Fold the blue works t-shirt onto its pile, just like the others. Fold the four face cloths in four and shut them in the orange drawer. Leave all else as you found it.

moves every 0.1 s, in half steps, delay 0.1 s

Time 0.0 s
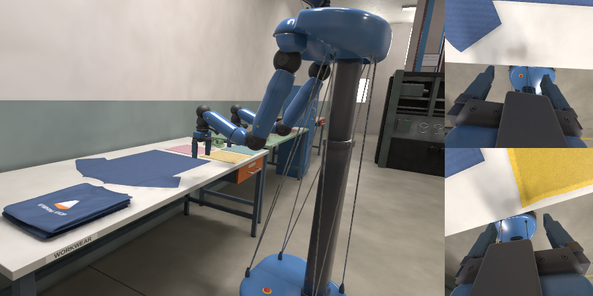C512 R527588689500600500559500581094e596549653 L481588603500600500559500581094e544554562

hold
R504488514503502503500 L485488490502496506500
R507468533509504510500 L461468471505490511500
R511456547512504513500 L448456460507486517500
R512454551512504515500 L445454457507484519500
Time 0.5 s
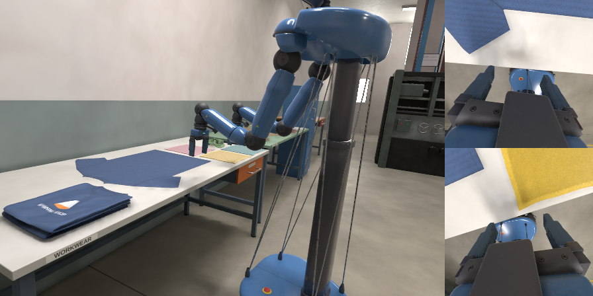C512 R528583693495600504560499580094e597549653 L475583599494600502555501584094e544554561

R510454551512504515500 L445454457507484519500
R510454551512506513500 L443452458507484517500
R510454551512506513500 L443454458507484517500
R508452552512504515500 L443454458507484519500
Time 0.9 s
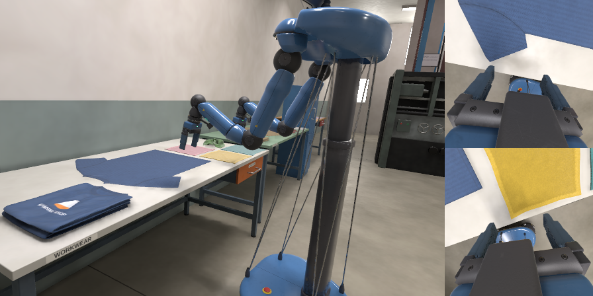C512 R530573705485598514563499577094e599549656 L462573590481598507544503590094e540553559

R510452551512504515500 L443454458507484519500
R510452551512506515500 L445452457507484519500
R509454549512506515500 L445452457507486517500
R509454549512504513500 L443452458507486517500
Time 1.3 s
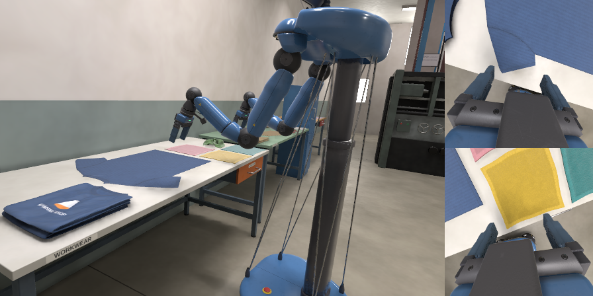C512 R532563716474594524566500575094e600549659 L450563581466594509532502595094e535551557

R512452551512504513500 L445454457507484519500
R512452551512506515500 L445454457507484519500
R512454551509504512500 L445452457506488515500
R511454549506502507500 L447452457503492510500
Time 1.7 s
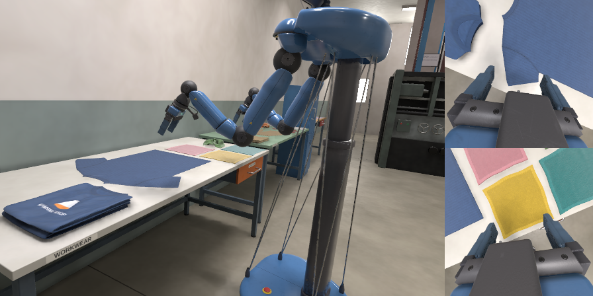C512 R535553727466588533569500572094e601548662 L437552571454588510521500598094e529549555

R513454548 L447454457
R513454548 L447456457
R510466535 L462466467
L486484485
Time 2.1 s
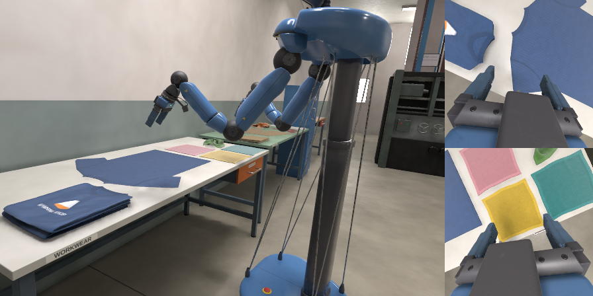C512 R538543738464587534569500572094e599544671 L426543562451587510519500598094e517543552

R502498501
hold
hold
L500500500
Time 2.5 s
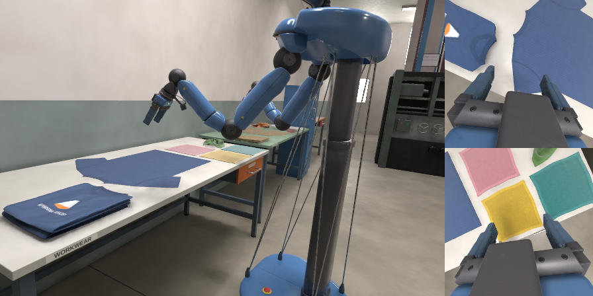C512 R538542738464587534569500572094e598543672 L425542561451587509519500598094e515541551

hold
B504505504
B511513509
B518521514
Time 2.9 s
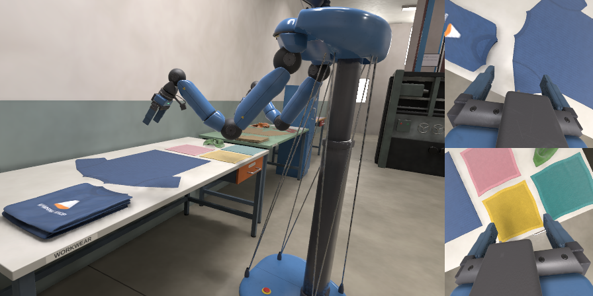C512 R536542738463587534569501573094e597543672 L424541560450586509518501598094e515542551

B523527519
B527531523
B529533524
B528533523
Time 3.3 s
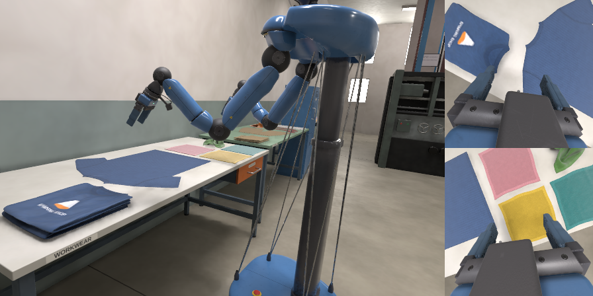C512 R509542728462587532564500577094e578543667 L409542544450587506512500599094e502542542

B526531521
B522526519
B517519515
B510512509
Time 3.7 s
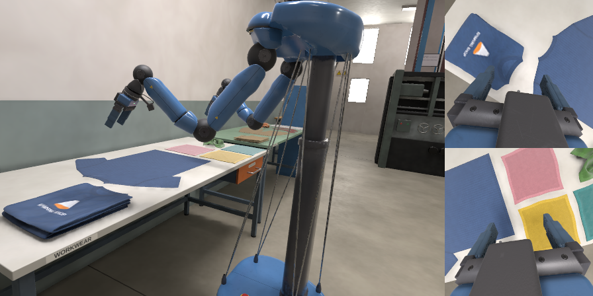C512 R484542717460587529559500580094e555543660 L395542527450587503506500600094e488541530

hold
R507498504501500502500
hold
hold
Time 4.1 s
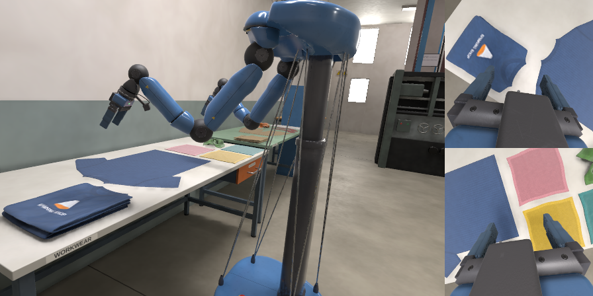C512 R481542715460587529559500581094e550543658 L393542524450587502505500600094e485541527

hold
hold
hold
hold
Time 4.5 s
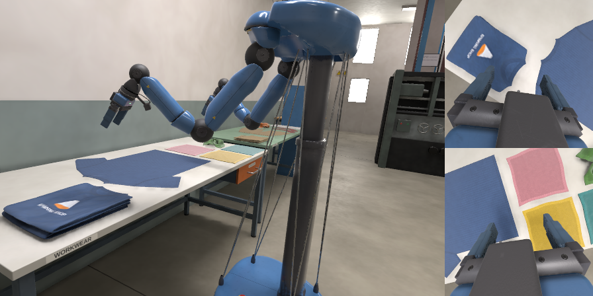C512 R480542715459587529559500581094e550543658 L393542524450587502505500600094e485542527

hold
R502502501500498500500 L505500503500502500500
R500504500501494498500 L504504505498504499500
R497510497503490495500 L503512510495508497500
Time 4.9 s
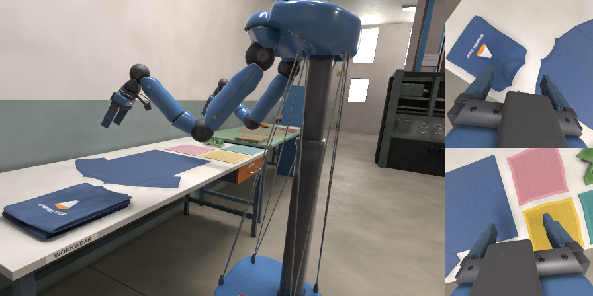C512 R481542716459587529558500582094e550543658 L394542525450587503506500600094e485542527

R495514495504486493500 L504518515495512497500
R495520495506482490500 L510524520493518496500
R497524497507476488500 L513528525490522494500
R496528495507472488500 L517532531490526494500
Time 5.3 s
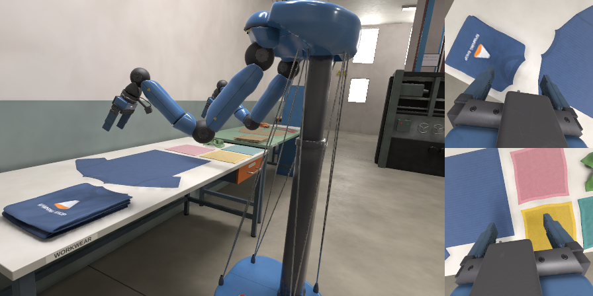C512 R480546715462588527547493588094e550543658 L395547528453588504517505598094e486543528

R496532495509470487486 L519536532488528495486
R496534493508468485500 L519538532488530493500
R494532493508468485471 L521538532488530493471
R494532493506468486500 L521536532490530494500
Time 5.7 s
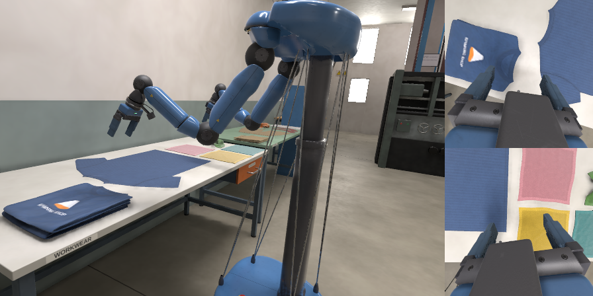C512 R479553713465591524524484596094e550544657 L399555535458591505539513591086e490545531

R497534490506466486460 L523536531490530494472
R497532490507466488473 L525536530490530492500
R498532492507466488473 L524536529490530494485
R499534490507466488500 L524536529490530494500
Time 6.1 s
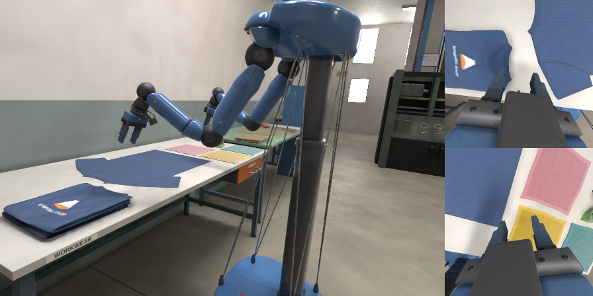C512 R478560712469593520497478597043e550544656 L404563542464593507559517579043e494548533

R499534490506466486500 L524536529490530494500
R499534490505466486500 L526534526490532494500
R499532490505466488500 L528536527490532494500
R501534489505466488500 L528534527490530494500
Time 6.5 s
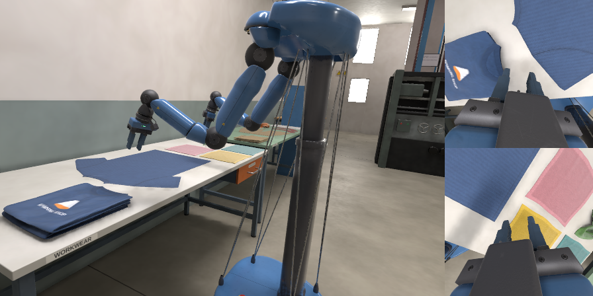C512 R477568710474595517469475592036e550545655 L410571548469595507577520561036e499550535

R501534489503466489500 L530534525492530494500
R503534487503466489500 L532534525492532494500
R503534487504466491500 L531534523492532494500
R503534487504466491500 L531534523492532494500
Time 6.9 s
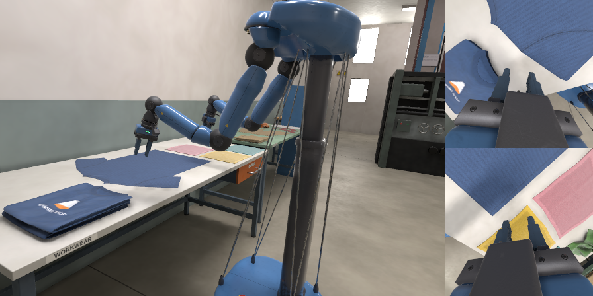C512 R478576707478597513444477580036e550545654 L417579554475597507590520540036e504552536

R503532487503464489500 L533532522492532494500
R503532487503464489500 L534532520492532494500
R505534488504466491500 L534532520493530496500
R507534488502466491500 L534532520493530496500
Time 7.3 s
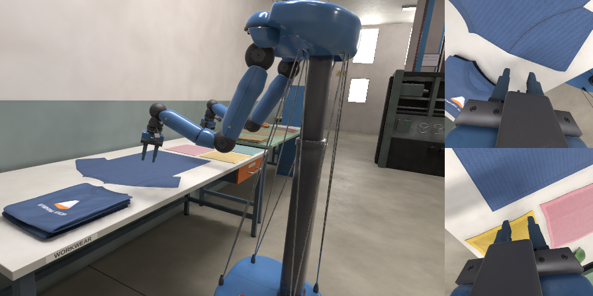C512 R478584704483598510423480561036e551546653 L424586558481598507597518515036e508553537

R506532486502464491500 L534532518494532493500
R506532486502464491500 L535532515494532493500
R506534486501464489500 L538532517494532493500
R508534485499464490500 L537530515495532495500
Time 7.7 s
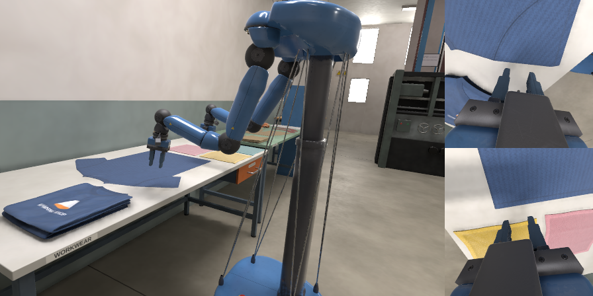C512 R480591701487599507408486537036e551546651 L432593562487599505599513491036e513555537

R508532485500464492500 L537530515495532495500
R510532483500464492500 L537528513495532495500
R510532483498464492500 L538528510494532493500
R510532485498464494500 L538528510496532493500
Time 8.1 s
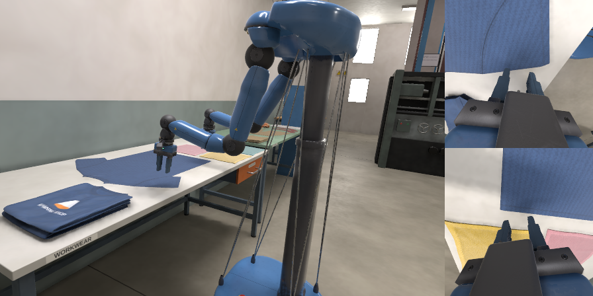C512 R481599698493600504401493510036e551547650 L440600565492600503594509466036e518556537

R510532485498466494500 L538528510496532493500
R510530485498468492500 L538526508496530495500
R509526487498470494500 L533522506496526495500
R508520490499476496500 L526518505496522495500
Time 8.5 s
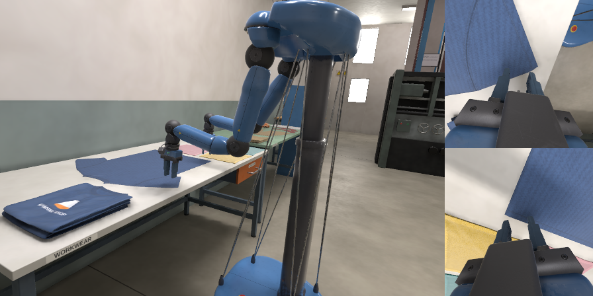C512 R483606694498600501401498485036e552547650 L448606567497600501583503445036e523557536

R508516490499482496500 L519514503497516497500
R504510493499488498500 L515508502499510498500
R503506497499492498500 L509504502499506498500
L504502501500504500500
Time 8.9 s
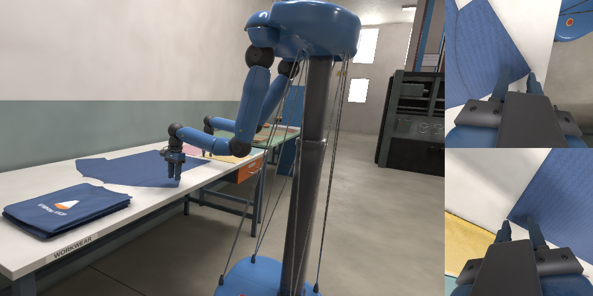C512 R485609693500600500404500472036e552547649 L452609568500600500577500436036e525557536

hold
hold
hold
R500506500 L499506498
R500512500 L498512499
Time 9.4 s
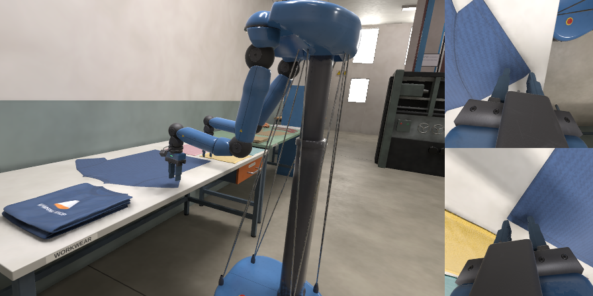C512 R485609693500600500404500471036e552547649 L452609568499600500576500435036e525557535

R498518501 L498518501
R498520501 L498520501
R500520500 L498522501
R500520500 L498522499
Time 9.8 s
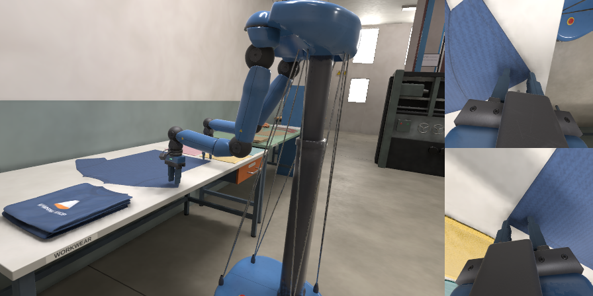C512 R485613693500600500404500471036e551547649 L452613568500600500576500435036e525557535

R498518501 L499518498499500498500
R498516501 L500514500
L498508501
hold
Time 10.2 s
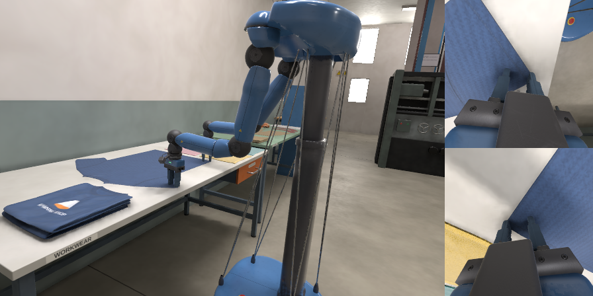C512 R484617693500600500404500471036e551547650 L452617568501600500576499435036e525557536

hold
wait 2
R502504499498500501500 L502504499
R502508499 L502506499501500502500
hold
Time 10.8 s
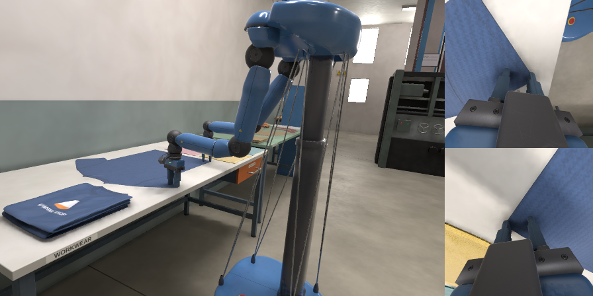C512 R484617693500600500404500471036e551547650 L452617568500600500576500435036e525557536

R499508498500500500492 L501506502500500500491
R498508499 L499506502
R495508497499500498490 L495506505500500500490
R493508496498500499492 L493506506
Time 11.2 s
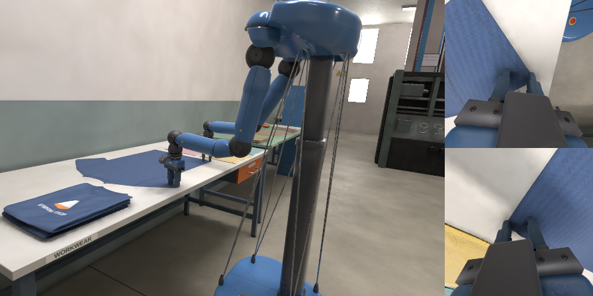C512 R484617693499600500404499472028e550546650 L452617568500600500576500435036e525557536

R491508496498500501490 L493506506500500500490
R493508496 L491506507500500500490
R493508496499500498492 L491506507500500500492
R491508496 L491506507
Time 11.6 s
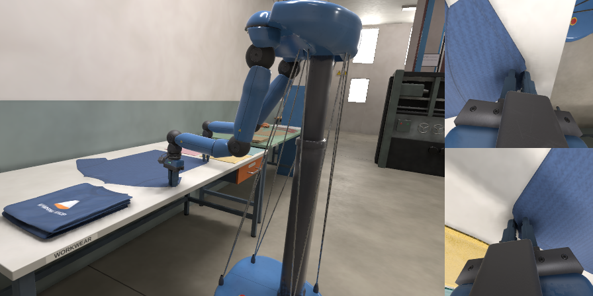C512 R483617692499600500404499472016e549546650 L450617569500600500576500435016e523557536

R491508498500500500495 L493506506500500500495
R493508498 L493506506
R495508497
hold
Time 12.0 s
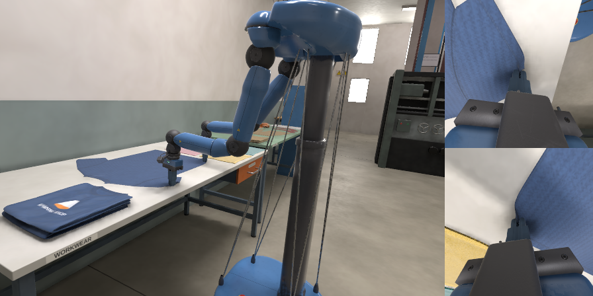C512 R481617692499600500404500472003e548545650 L449617570499600500576501435002e522556537

L499506502
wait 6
R501506498498500499500 L500504500499500498500
R507504494 L506500498
R514500492 L513492494
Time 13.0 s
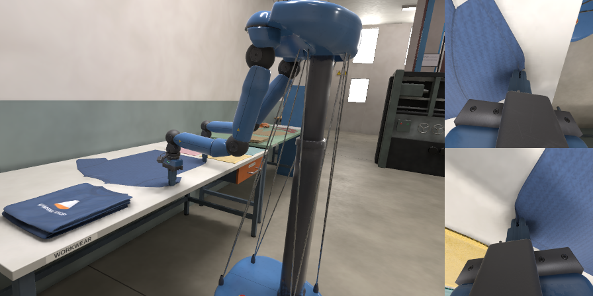C512 R481617692499600500404499472003e548545650 L449617570500600500576500435002e522556537

R522496488 L520484490
R529490484 L527476486
R536486482 L533472483
R544484478501498502500 L538470479
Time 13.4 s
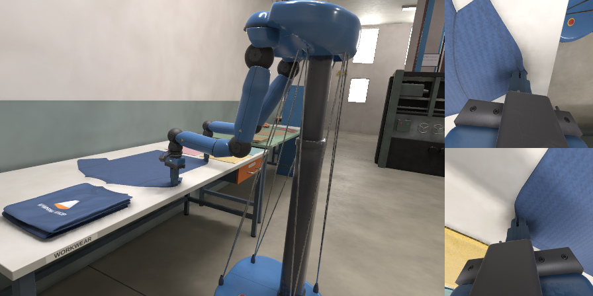C512 R485616689500600499404500472003e552548648 L453614568500600500576500435002e526557535

R547486475 L542468478
R547488475502500501500 L545470475
R549490476 L547474475
R549490474 L547476475
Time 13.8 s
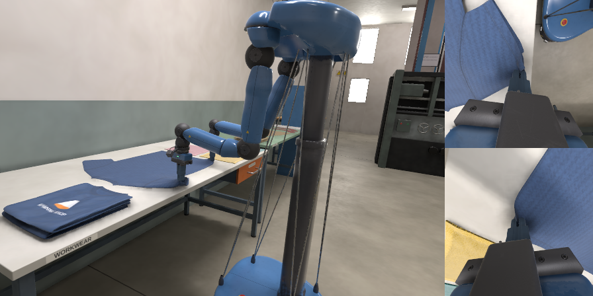C512 R494613684498600500404498471003e563553641 L462607563500600500576500435002e535558531

R549492474501500502500 L547478475
R549494474 L548482477
R549496474501500502500 L548486477
R549496474 L547488475
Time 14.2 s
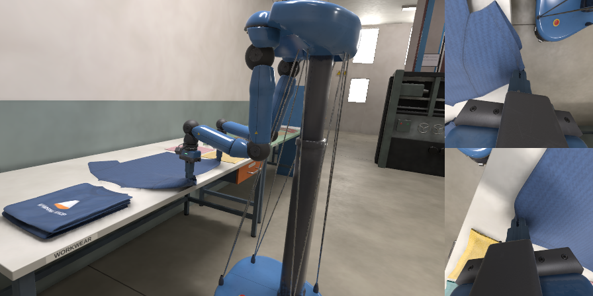C512 R505611678497600501404497471003e574556634 L472602558500600500576500435002e545557527

R551498474501500502500 L547490475
R549498474 L545492475
R549498474501500502500 L547494475
R549500474 L548496477
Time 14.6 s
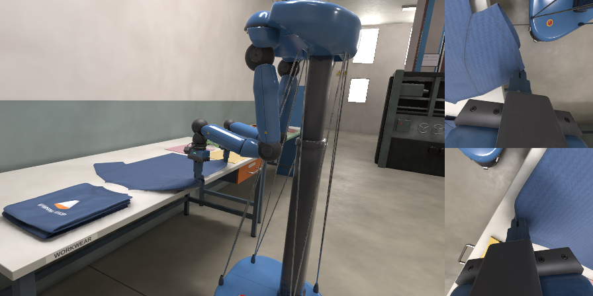C512 R516610673495600502404496471003e585558627 L482600552500600500576500435002e555556523

R549500474501500502500 L548496477
R549500476 L545496475
R548500477502500501500 L543498476
R542500478 L540500479
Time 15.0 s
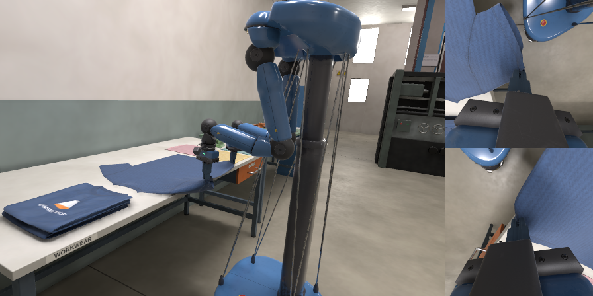C512 R527610667494600502404495471003e596557620 L492599547500600500576500435002e567552520

R536500480 L535500482
R529500484 L527500486
R522500490501500502500 L520500490
R515500494 L514500492
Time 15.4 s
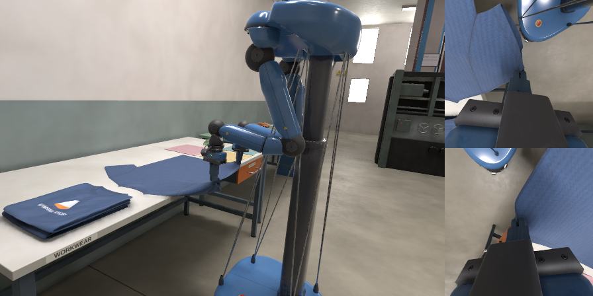C512 R535610662493600503404495471003e604556614 L500599543500600500576500435002e575548518

R509500495 L509500495
hold
hold
hold
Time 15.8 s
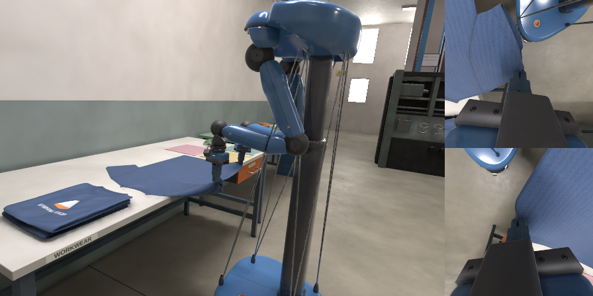C512 R537610661493600503404494471003e606555612 L502599542500600500576500435002e578547517

hold
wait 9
R500498500500502500500 L498494501
R498494501500504500500 L494488502501498504500
R496492501500506500500 L489480505504498507500
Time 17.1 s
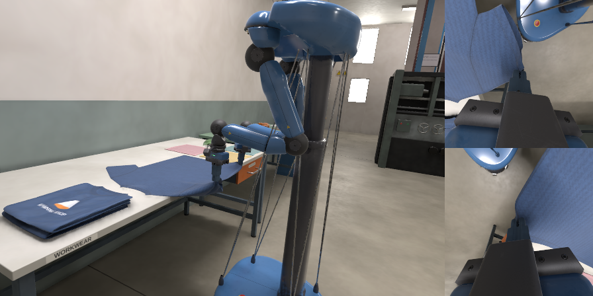C512 R537610661493600504404494472003e606555612 L502598542500600500576500435002e578547517

R495488504499510498500 L484474509505498509500
R491486505497516497500 L477464513506496513500
R487484506497518497500 L470458519508494514500
R484480509497522497500 L459452524511492516500
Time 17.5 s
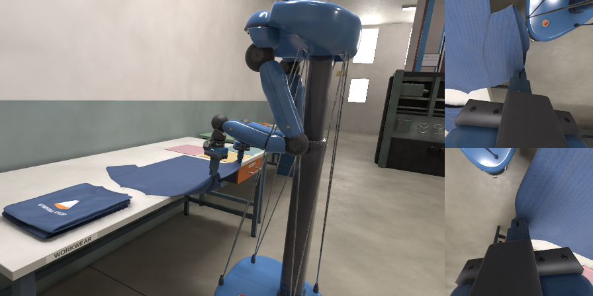C512 R535607662495600503402495481003e604556614 L497592544491600504578509438002e577547517

R482478511496526495500 L449450526511492516500
R478480512496528495500 L444452530511492516500
R476484511496528493500 L441458533510492514500
R477484513496528493500 L439464533509492512500
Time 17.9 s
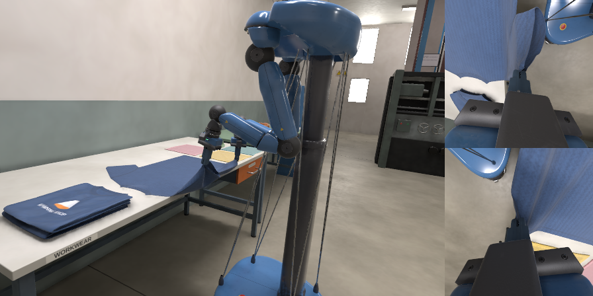C512 R531603664499600501400499501003e598557618 L486581550479597511579523444002e571550519

R477486513496528495500 L437470534507492511500
R477490513496528495500 L437476536507492509500
R475492513496528493500 L437480536506492507500
R475492513498528492500 L435486534505492505500
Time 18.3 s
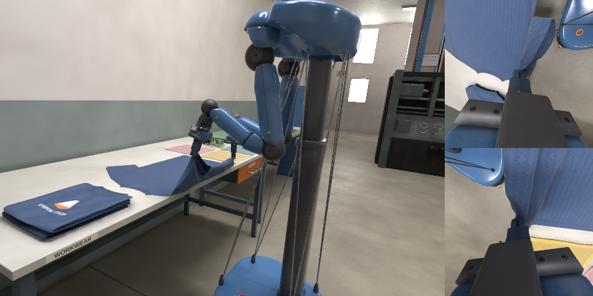C512 R526600667503600498403504522003e590558624 L473575558472595515581532450002e557555522

R475494513498528492500 L435492534504492501500
R475498515498528492500 L435498534504492499500
R475500515500528492500 L435502536502494499500
R475502513500530492500 L435510536501494498500
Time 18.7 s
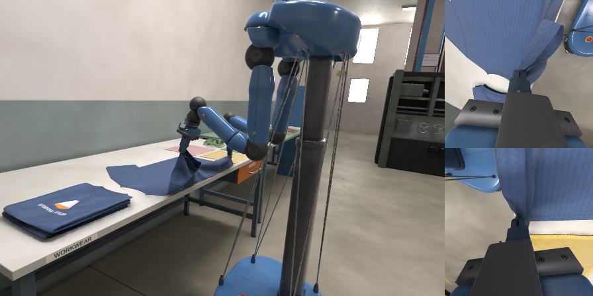C512 R520600671509600495410510542003e581558630 L458574566471594516583533456002e541558529

R477504513500530492500 L437516534501492496500
R477508513500528492500 L440522531498492492500
R477512513500528492500 L442528530497494490500
R477512513502528491500 L444534530497494488500
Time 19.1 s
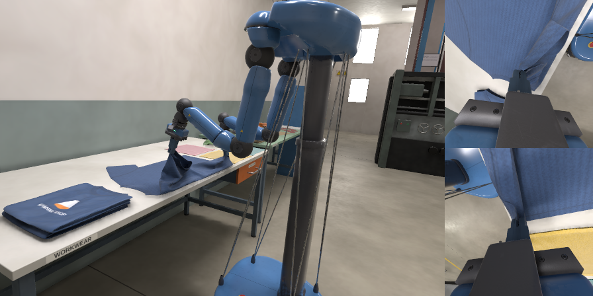C512 R515601673514599492422516561003e574556634 L445578574475596513587528460002e526557535

R478512512501528489500 L446538529494492485500
R480514512501528489500 L450544528491492484500
R482518509502528491500 L453550525491494482500
R484520509502528491500 L459554524490494480500
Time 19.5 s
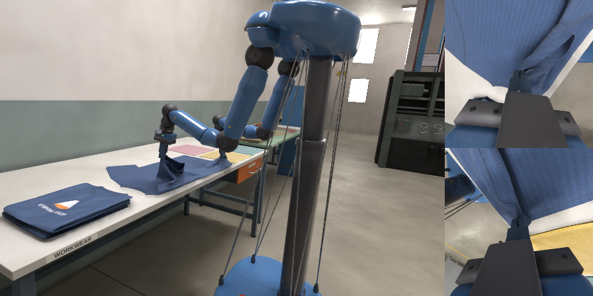C512 R510604676520597490438521576003e567554639 L433588580486599507592515464002e512554542

R486522508501528489500 L461558523490492478500
R488522508503528489500 L466562520487492477500
R489524505503526489500 L471562516487494477500
R493522504504522491500 L478558512487496477500
